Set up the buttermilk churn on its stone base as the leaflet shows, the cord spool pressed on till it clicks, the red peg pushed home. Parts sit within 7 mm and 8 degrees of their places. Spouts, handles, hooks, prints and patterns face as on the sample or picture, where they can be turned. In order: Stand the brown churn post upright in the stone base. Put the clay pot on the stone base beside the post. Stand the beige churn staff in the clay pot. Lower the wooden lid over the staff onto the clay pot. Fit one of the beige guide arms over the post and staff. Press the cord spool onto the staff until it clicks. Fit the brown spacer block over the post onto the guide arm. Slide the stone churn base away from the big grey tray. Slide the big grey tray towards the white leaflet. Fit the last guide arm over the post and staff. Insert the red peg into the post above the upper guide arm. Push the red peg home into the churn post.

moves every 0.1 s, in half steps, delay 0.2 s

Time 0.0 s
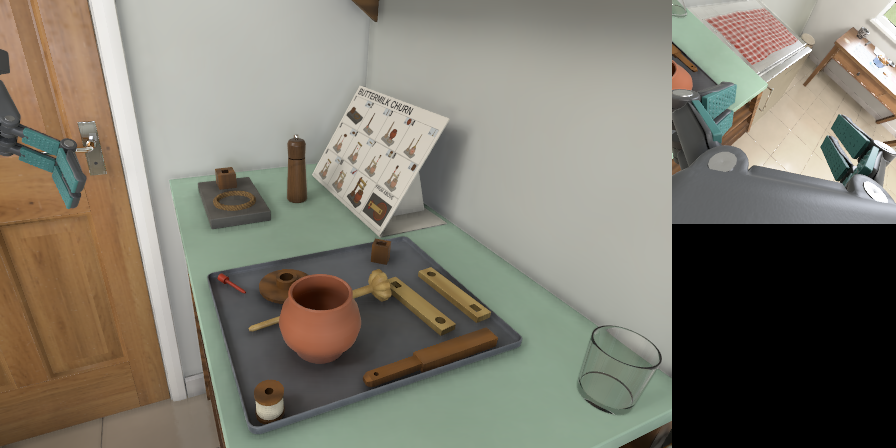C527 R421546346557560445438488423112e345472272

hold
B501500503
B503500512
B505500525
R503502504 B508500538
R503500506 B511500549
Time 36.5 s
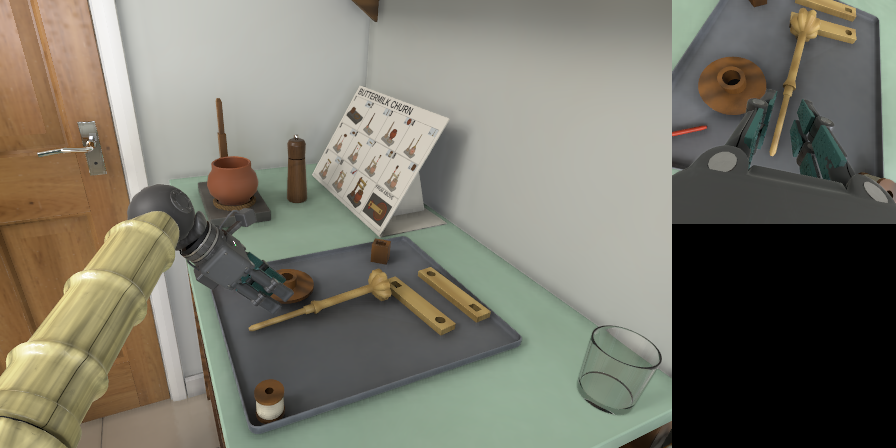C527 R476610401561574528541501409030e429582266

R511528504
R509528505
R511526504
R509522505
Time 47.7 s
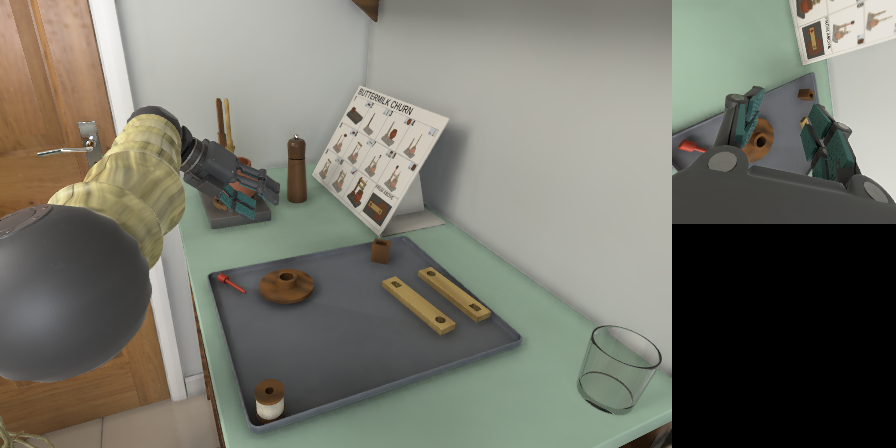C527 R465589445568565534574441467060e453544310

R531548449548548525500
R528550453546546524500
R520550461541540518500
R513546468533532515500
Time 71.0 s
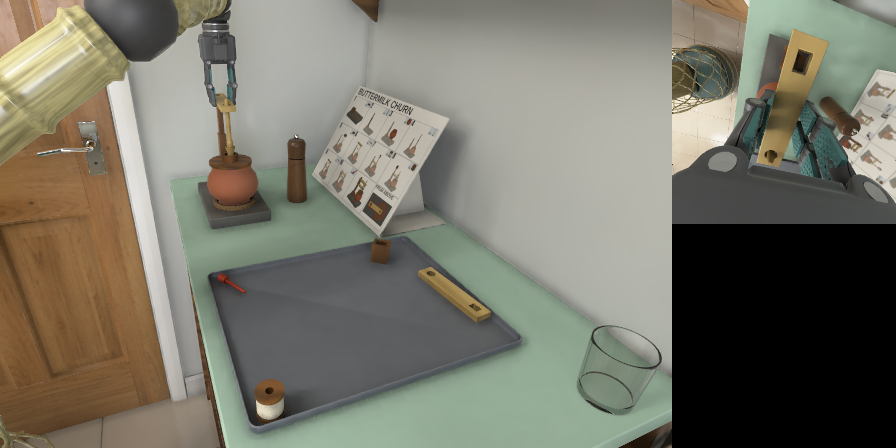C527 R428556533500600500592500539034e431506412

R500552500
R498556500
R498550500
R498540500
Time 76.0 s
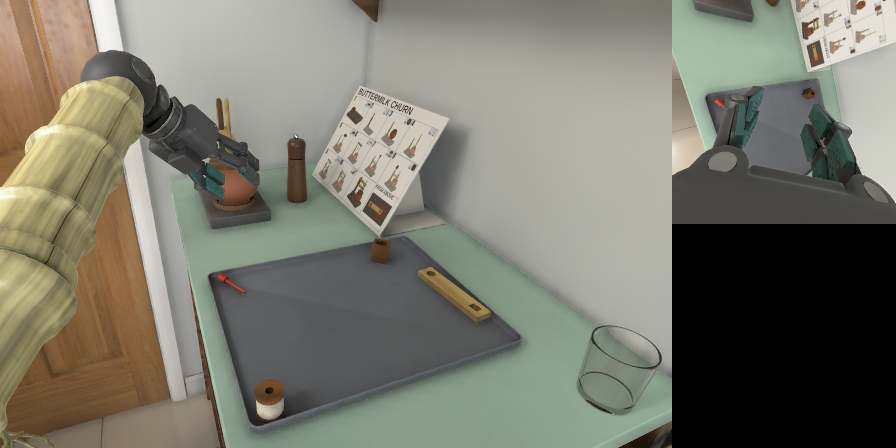C527 R459567419547570554588456481061e435565274

R531546396510518515500
R532548398510520515500
R532550400510520515500
R532554398510520515500
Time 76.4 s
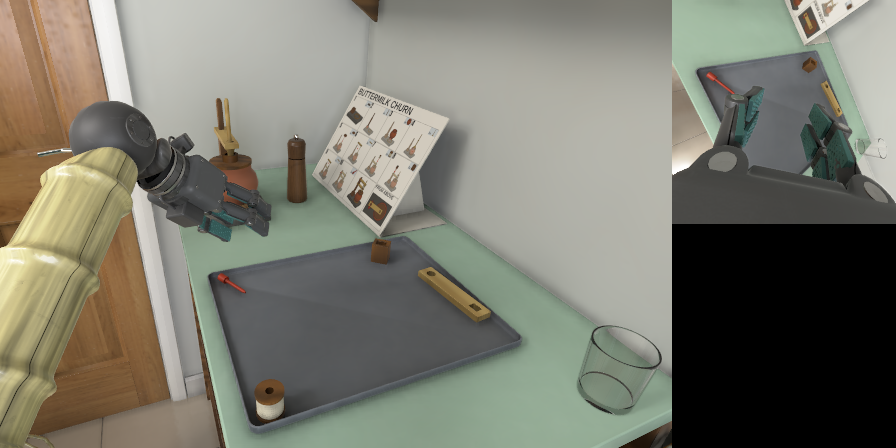C527 R466577397547569555588468466061e422596262

R530556401513520516500
R528560403513522516500
R525562409513522516500
R520562418510520515500
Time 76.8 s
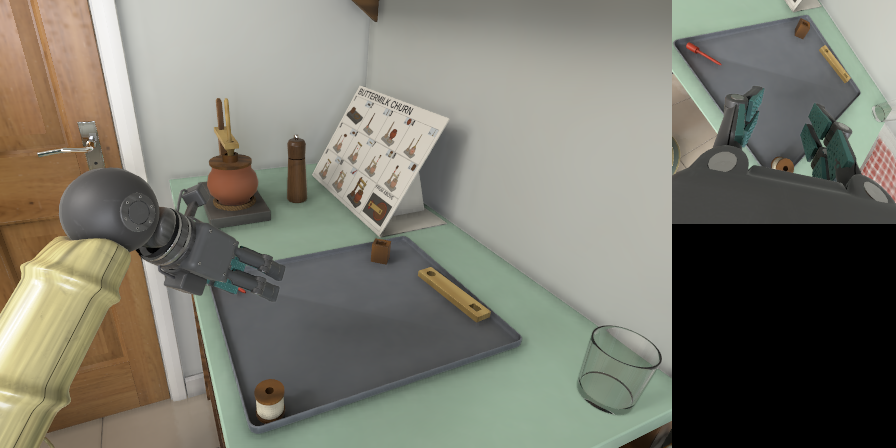C527 R473589375547569555585482451061e405622257

R512558433510516513500
R507548452508514511500
R502534471503510508500
R500522484501506504500
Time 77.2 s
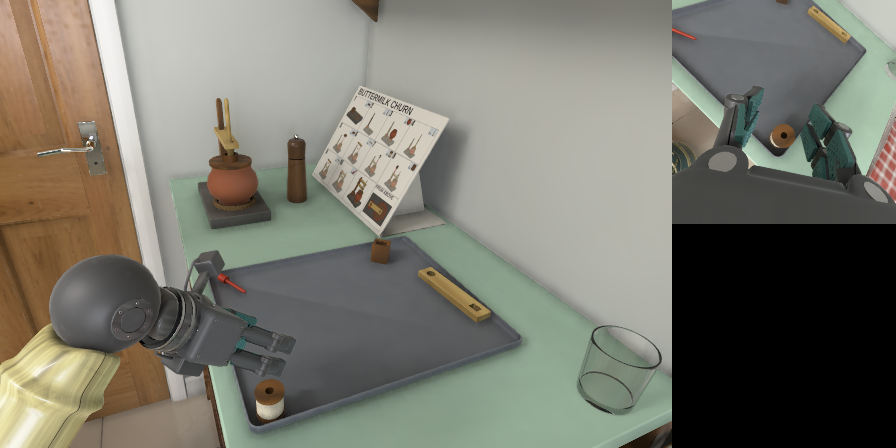C527 R477602357547569555578496438061e389638255

hold
hold
R500498502500500500500
hold
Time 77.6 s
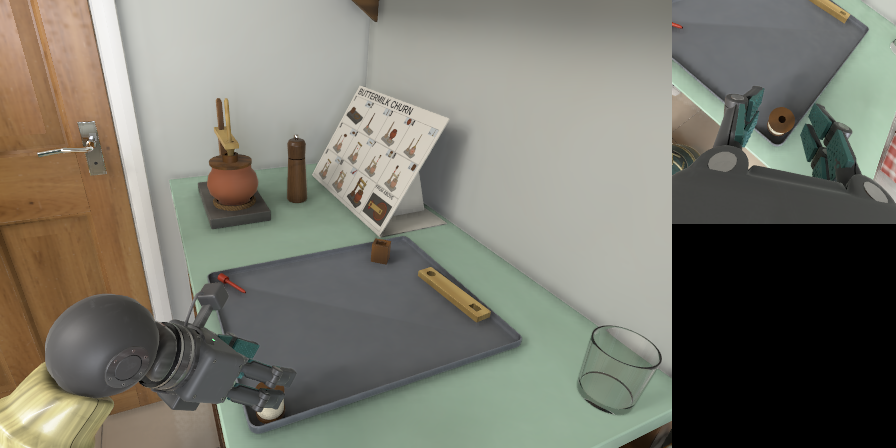C527 R478608353547570554575500434061e384642255

hold
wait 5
R505508505
R509518507
R511524508500502498500
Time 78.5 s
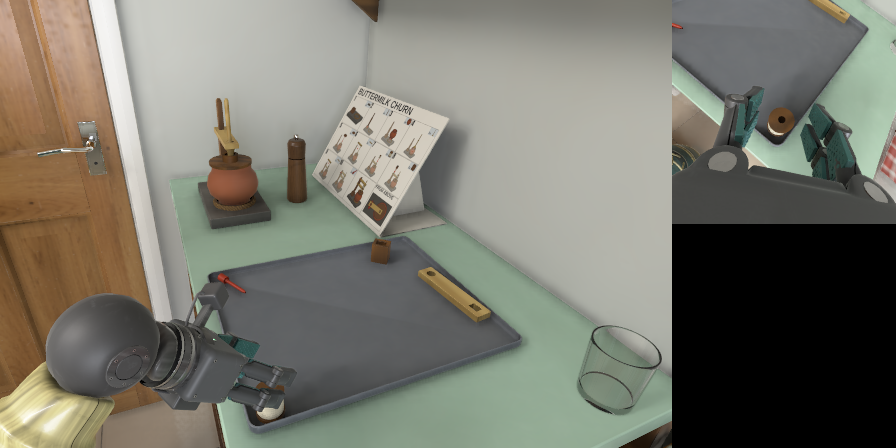C527 R478608353547570554575500434061e384642255

R509524509
R508524511
R508524511
R505520509
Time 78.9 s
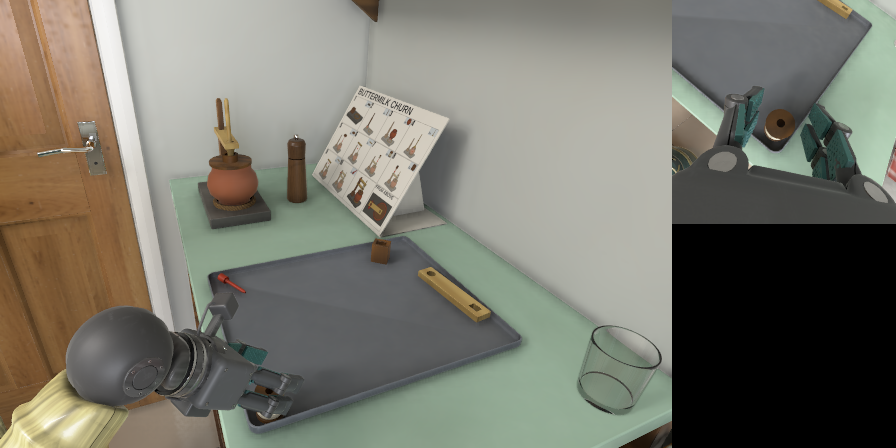C527 R480613355548570553575500434061e383643255

R505514505
R503508504
hold
hold
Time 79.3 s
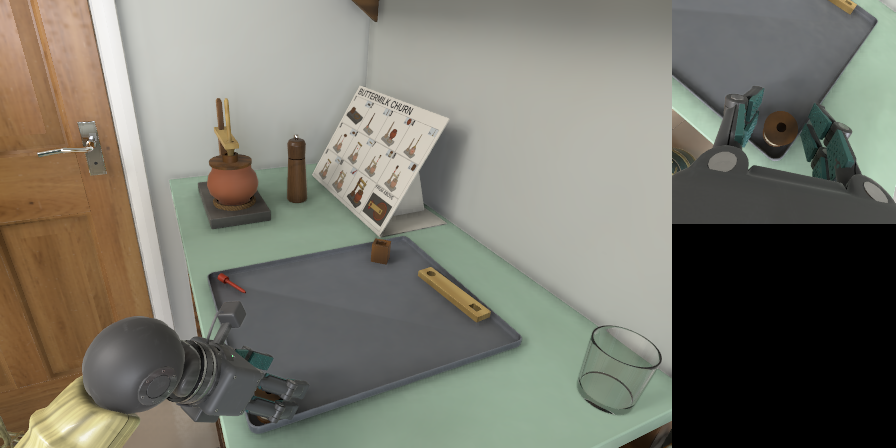C527 R482617356548570553575500434061e382643255

R498498500498500500460
R498498500498500500460
R498498502500500500460
R498500502500500500460
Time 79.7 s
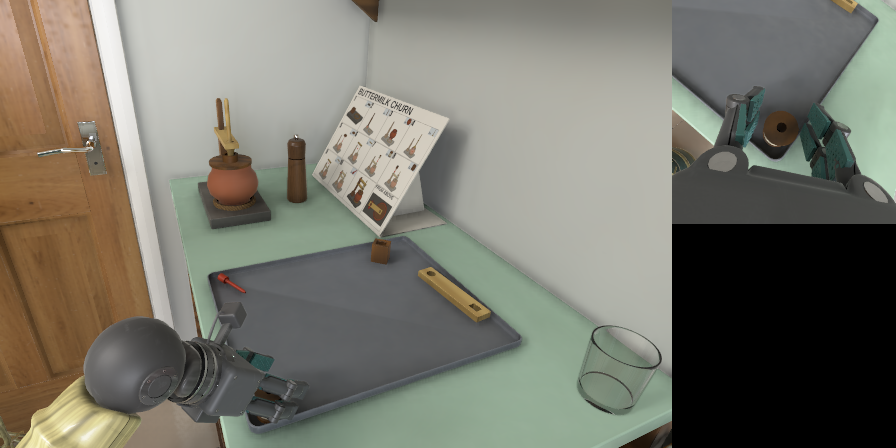C527 R482617356548570553575499434051e382643255

R500498500
R500486500
R498474500
R498462500e521492503
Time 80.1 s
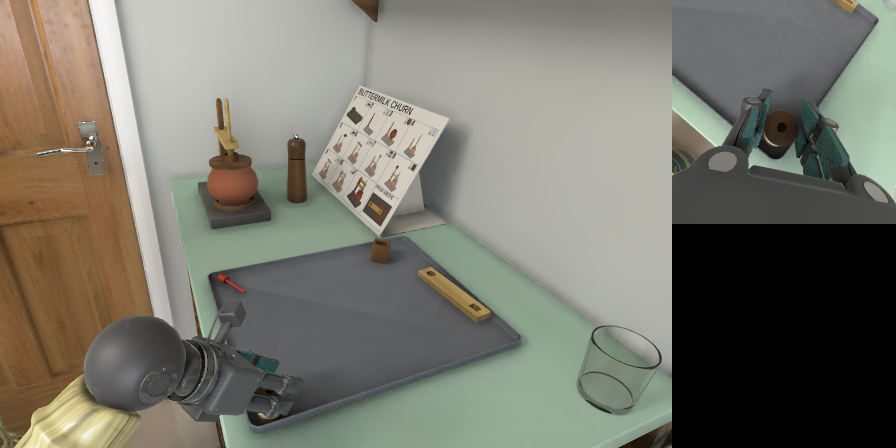C527 R482617356548570553575499434038e383643255

R498458500
R500466502
R500476502
hold
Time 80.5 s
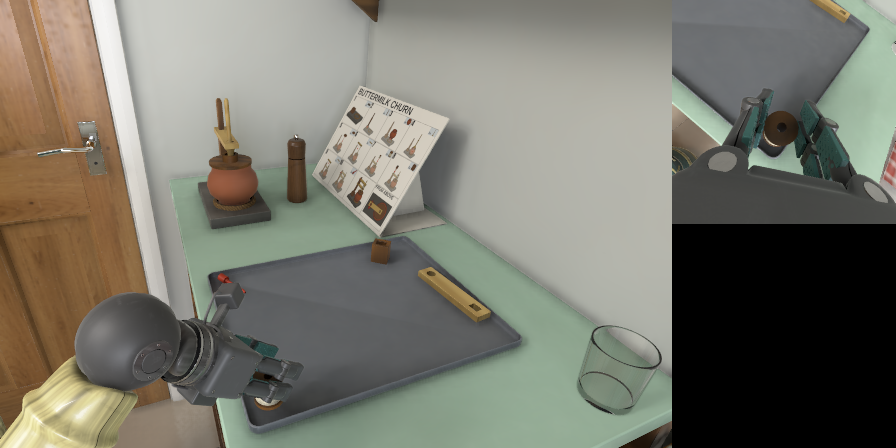C527 R481609356548570553575499434038e386641255

hold
hold
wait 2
R490486512
R481470523
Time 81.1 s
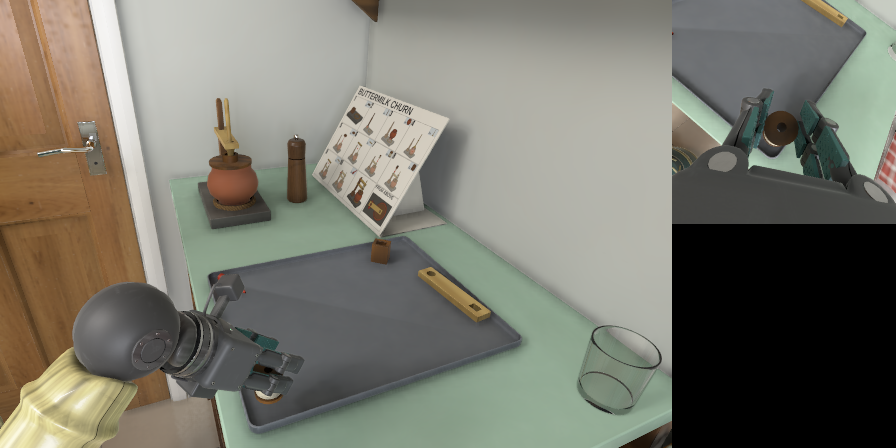C527 R482607356548570553575499434038e388639255

R470452543
R462440560
R462434572500498500500
R463434578
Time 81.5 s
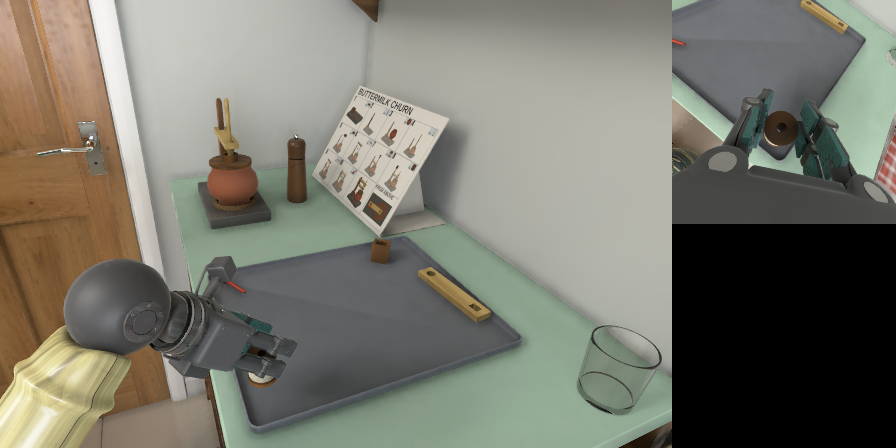C527 R478601361548570553575499433038e393635255

R466436582
R466438584e573400514
R468442588e566384508
R469444590
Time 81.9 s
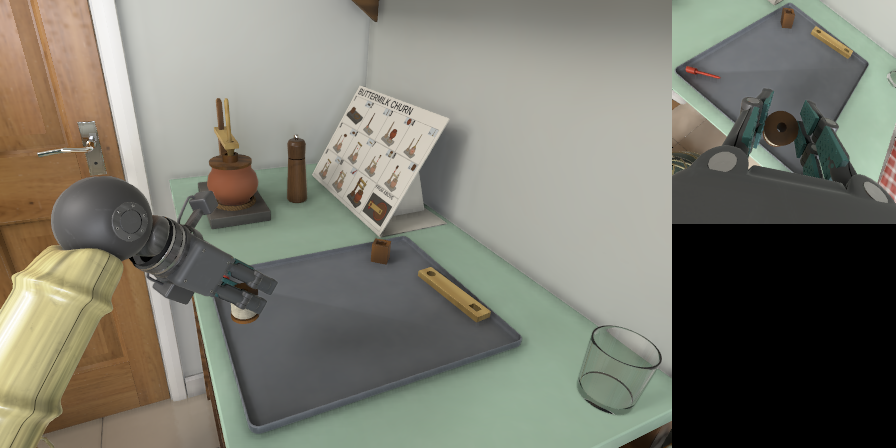C527 R470588377548570553575499434038e408619257

R471446591
R473446593
R475448593500498502500
R475450593
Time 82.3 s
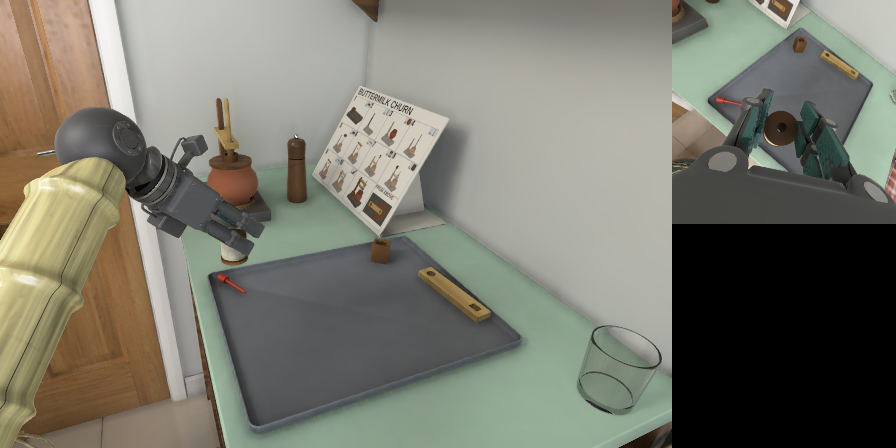C527 R464576396548570553575499434038e423594262

R476450595502498500500
R476450597
R476454597
R478454596
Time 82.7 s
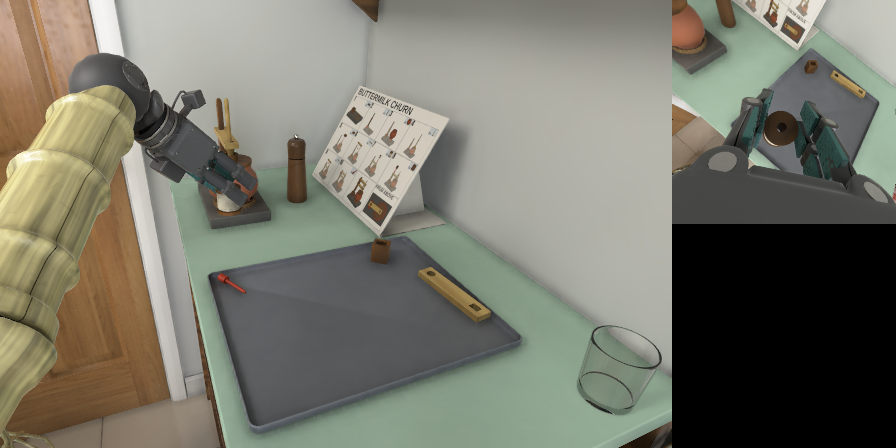C527 R458565417547571553576500435038e435566273

R478456598
R478458600
R478460600
R480460600e514418593
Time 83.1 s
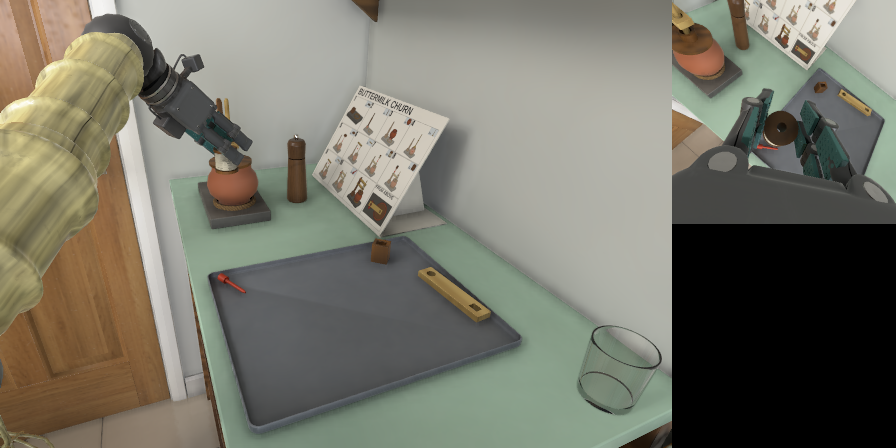C527 R454555437546570554576500435038e442541290

R480460600
R480464600
R479464602
R479468602e488428595
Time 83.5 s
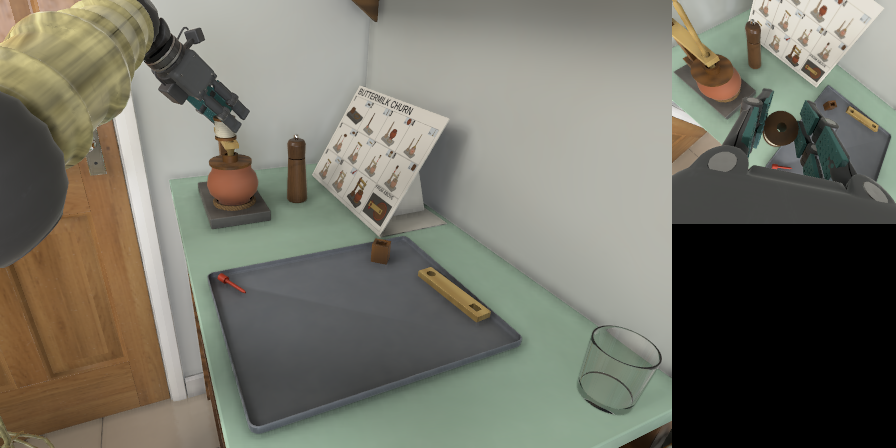C527 R449547459546571554576500435038e444521311

R483474593
R485478579
R489484560502498500500
R494488541
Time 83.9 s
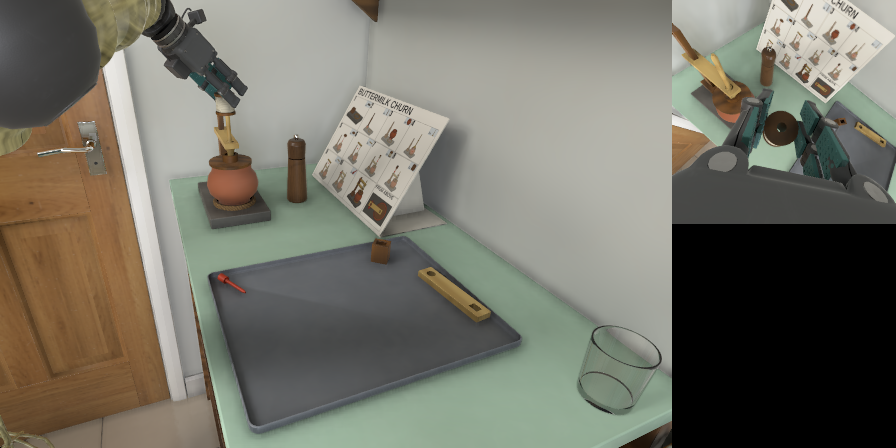C527 R445541478546571554576500435038e442506332

R496492525
R496496515
R499498506
hold
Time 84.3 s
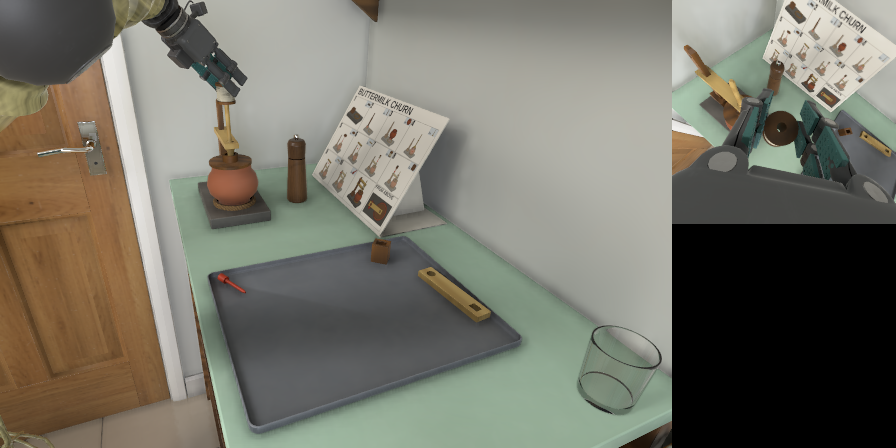C527 R443538491546570555577500436038e441502342

hold
hold
hold
hold
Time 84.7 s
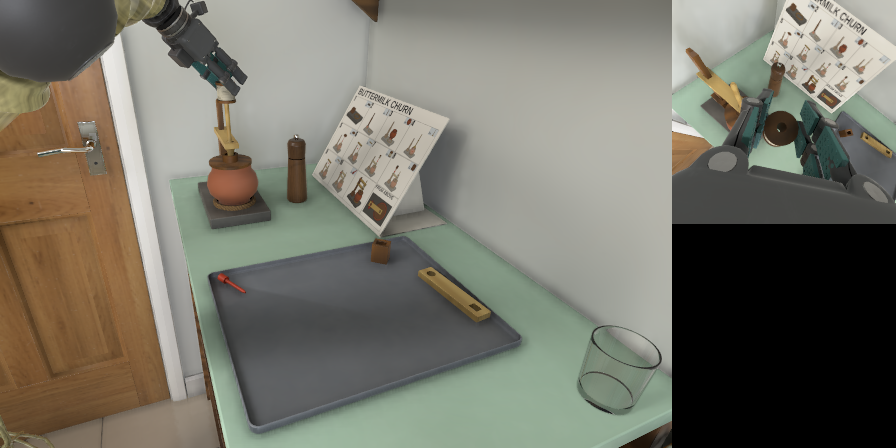C527 R443538492546570555577500436038e441501342

hold
R498500500
R498500498
hold
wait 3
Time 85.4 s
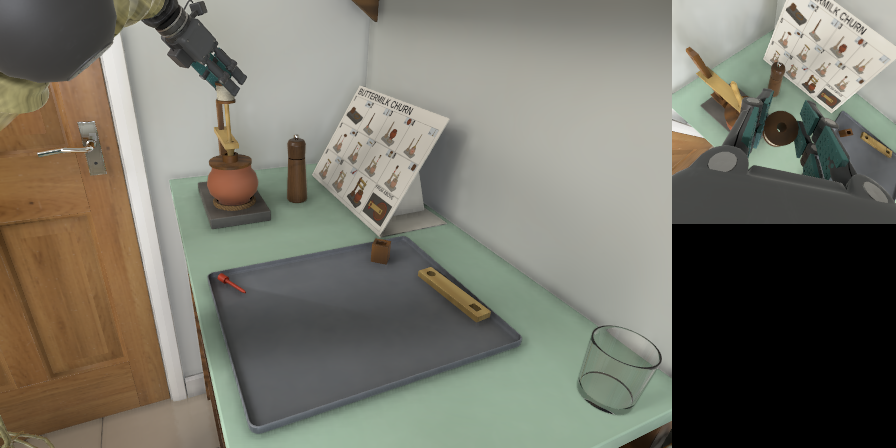C527 R442538491546570555577500436038e441502342

R495498519
R489496538
R485494561498498498500
R481494576
R478496582
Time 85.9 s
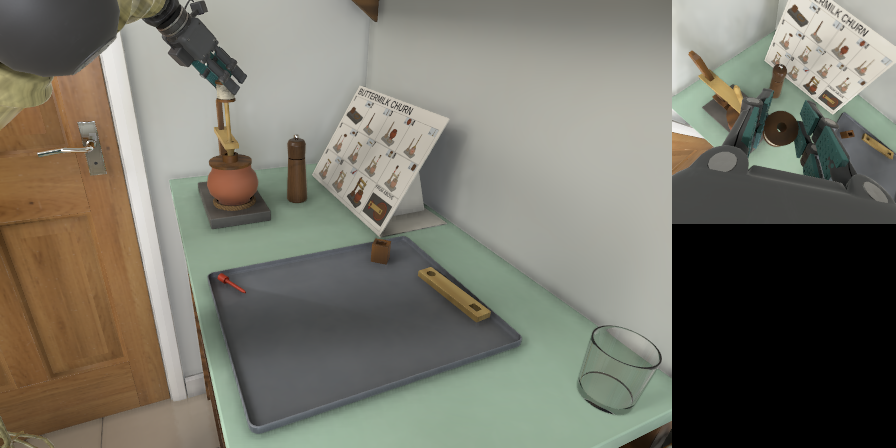C527 R442537495545570555577501436038e440500346

R480500582
R482506569
R486514555
R491520532
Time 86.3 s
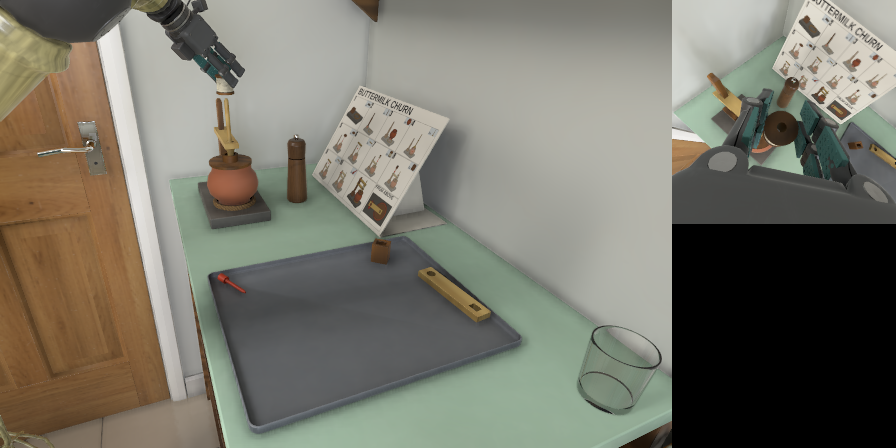C527 R438537512545571554577499436038e437495363

R496522511
R500522500502500500500
R500524498
R500532500
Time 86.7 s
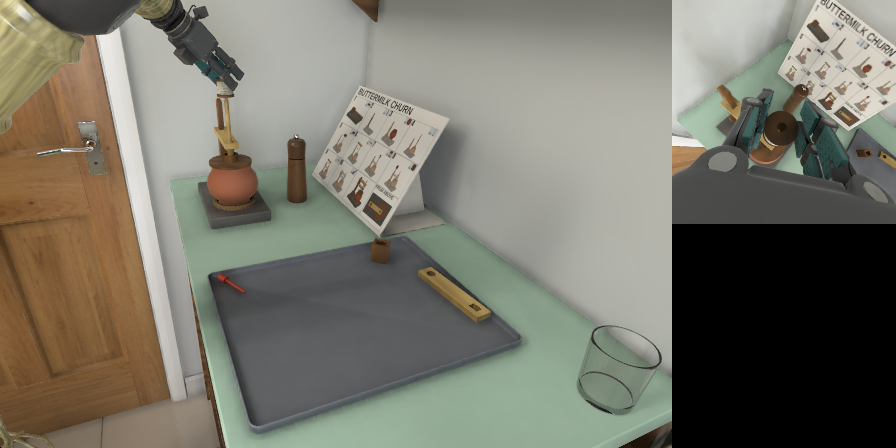C527 R435540520546570554577499436038e436495371

R500540500
R500552500
R500560498e517522508
R500562500
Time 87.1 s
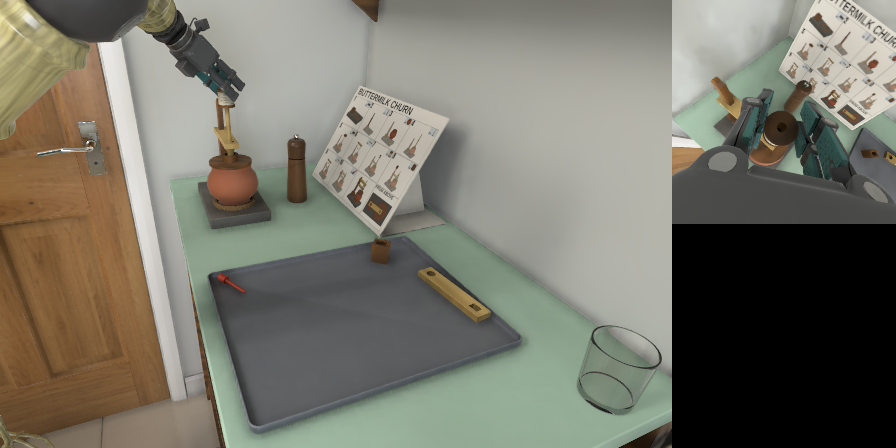C527 R436546520546570555577500436038e438497371

R500562500
R498550500
R498536500
R498524500
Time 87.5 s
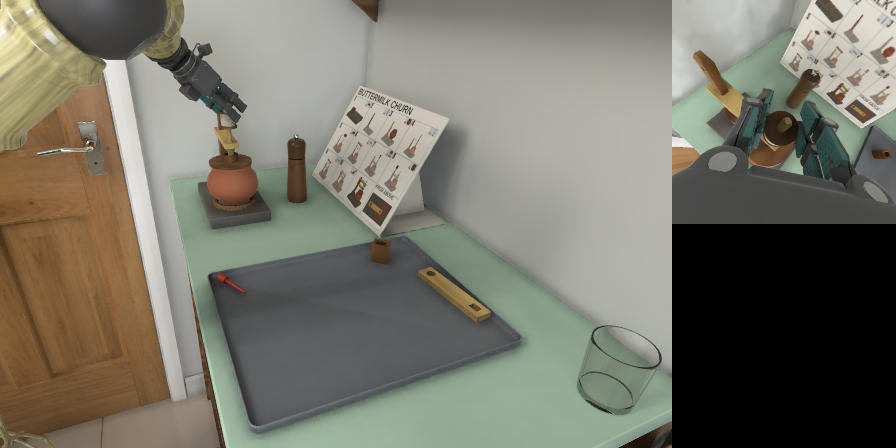C527 R436559519546570555577500436038e441501373

R498518500
R498518500
R500520500
R500526500
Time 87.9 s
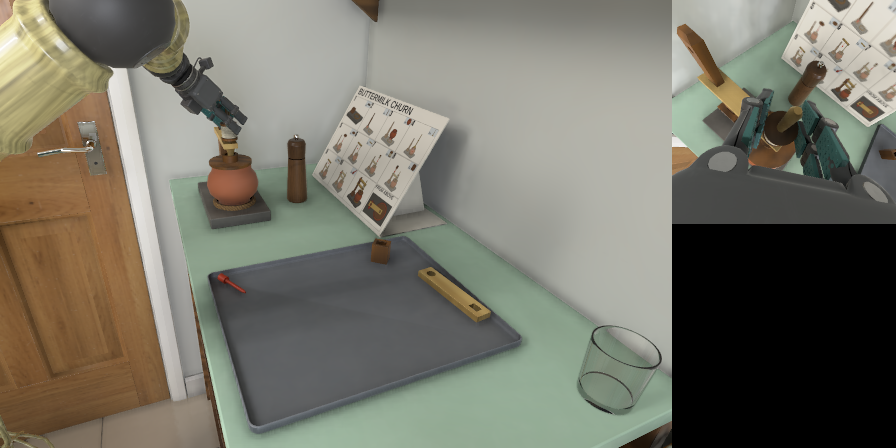C527 R436567520546570555577500436038e442503375

R502534500
R502540502
R504546501
R505548503
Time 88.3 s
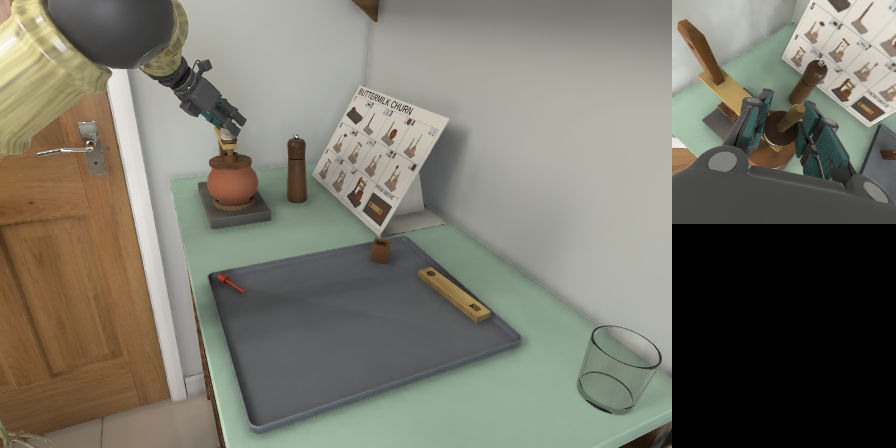C527 R435568519546569556577500436038e442503375

hold
hold
R507538505
R507528505
R505518503
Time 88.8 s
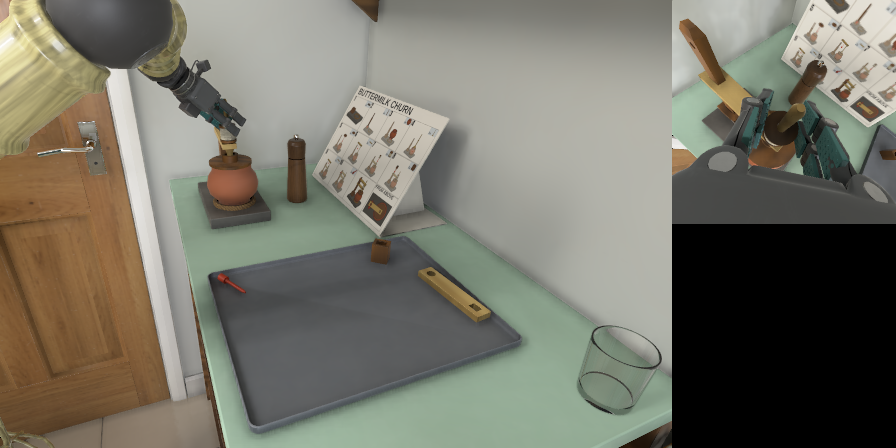C527 R435568519547568556577500436038e442503375

R503508504
R502498502
R502492502
hold
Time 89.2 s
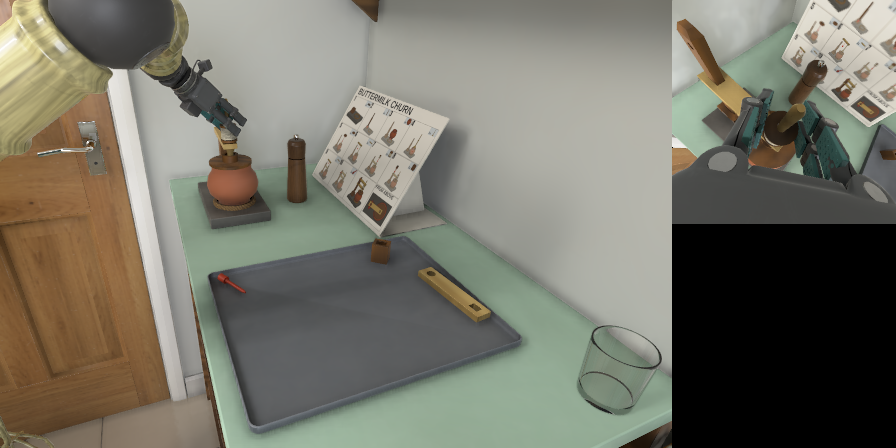C527 R435568519546569555577500436038e442503375

R498494500
hold
hold
hold
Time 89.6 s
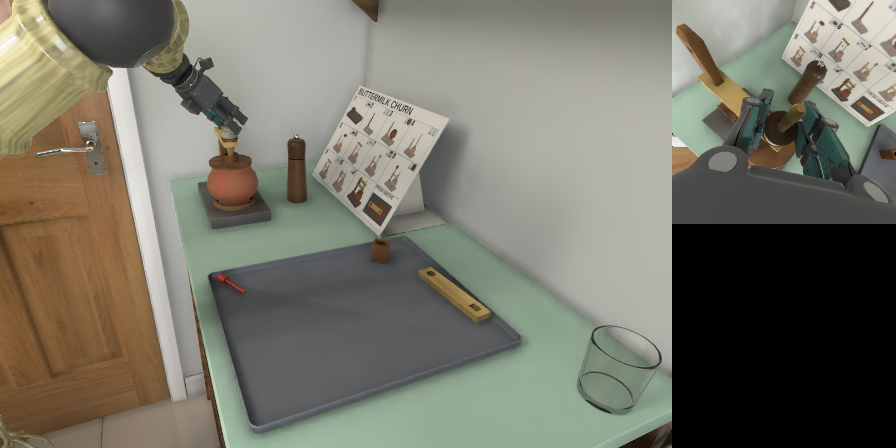C527 R436567520546570555577500436038e442503375

R500504500
R498508500500500500523
R498508500
hold
hold
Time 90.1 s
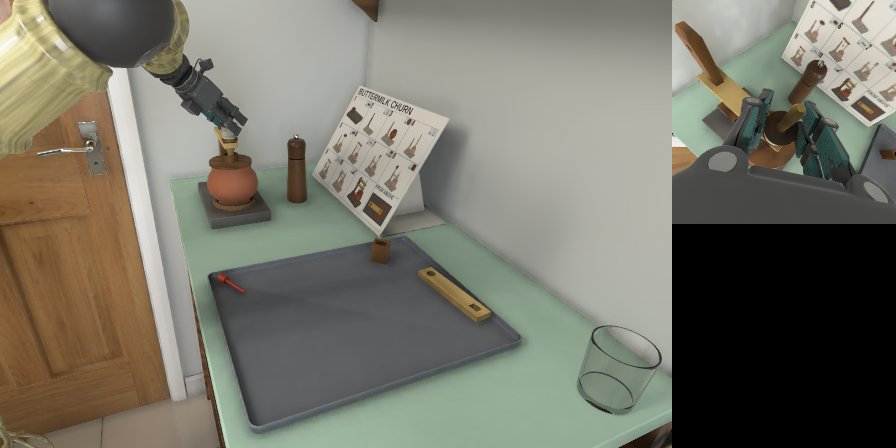C527 R436567520546570555577500436038e442503375

R498498498
R488492488
R478486473500500498495
R470480450500498498500
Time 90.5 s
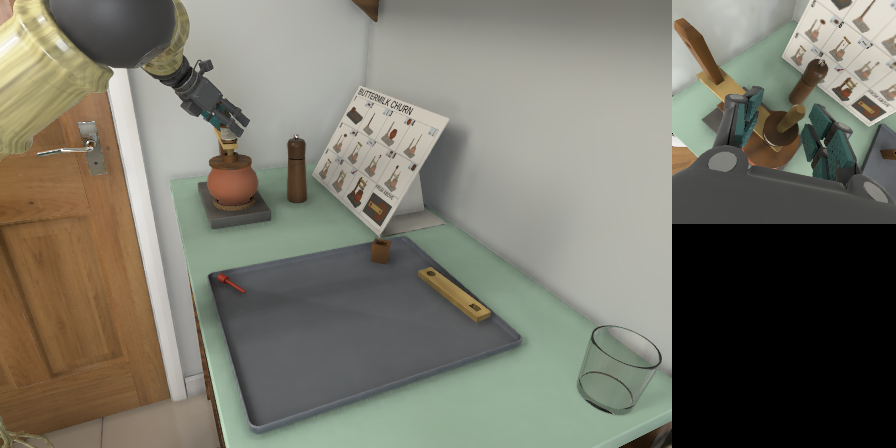C527 R436568519546570555577500436062e442503375

R472480431
R491486412500494502500e515514407
R516496401500492502500
R544506403502490500500
